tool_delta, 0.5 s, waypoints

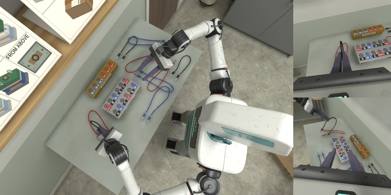R -25 771 305, -63 71 -32, -45 0 89, 50. L -254 865 21, -53 74 41, 60 -2 80, 5. Base. Camera 1085, 0 97 22, 100 0 0

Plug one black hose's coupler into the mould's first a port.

R500500500500500500500 L528476429491526509495 B500500500
